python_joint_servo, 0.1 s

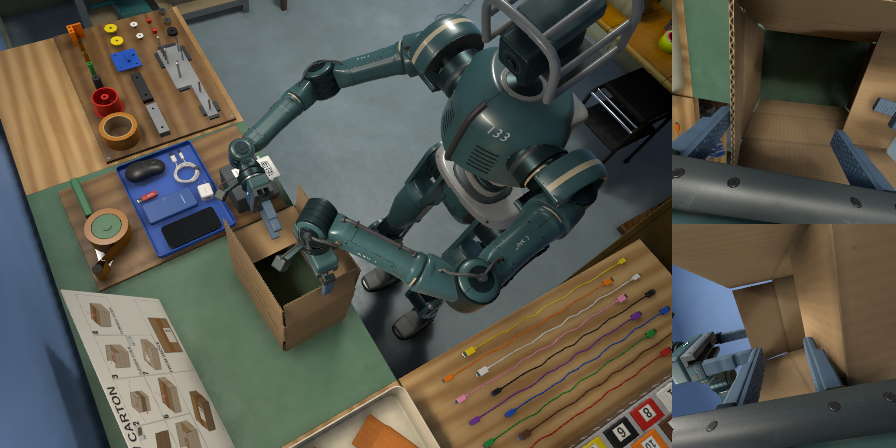R joints 54 32 -58 64 139 -63 0, 564 -64 222, 4 98 -18, 0 -18 -98, 43. L joints 90 17 -82 69 89 -99 51, 540 78 276, -4 2 -100, -4 -100 -1, 110. Torso joints 468. Base. Camera 809 440 1268, -32 -38 -87, -87 48 11
right.servo_j([0.948, 0.554, -1.020, 1.110, 2.426, -1.093, 0.001])
right.gripper.move(0.043)
left.servo_j([1.574, 0.289, -1.439, 1.208, 1.552, -1.735, 0.882])
left.gripper.move(0.110)
torso.move(0.468)
base.move(0.000, 0.000, 0.000)

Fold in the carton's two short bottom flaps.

right.servo_j([0.945, 0.545, -1.024, 1.098, 2.424, -1.098, -0.005])
right.gripper.move(0.044)
left.servo_j([1.572, 0.255, -1.432, 1.224, 1.531, -1.706, 0.921])
